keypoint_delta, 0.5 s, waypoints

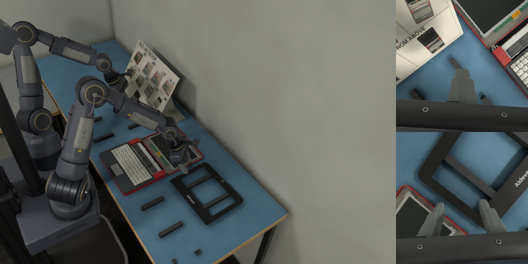R 6 1072 937, 33 94 1, -20 8 -98, 53. L -279 1002 1251, 39 92 -7, -17 0 -99, 0. Base. Camera 1160, 3 68 73, 100 -5 0

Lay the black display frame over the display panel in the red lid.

R521507437516505422443495461 L490500510499500493501500493 B500500500
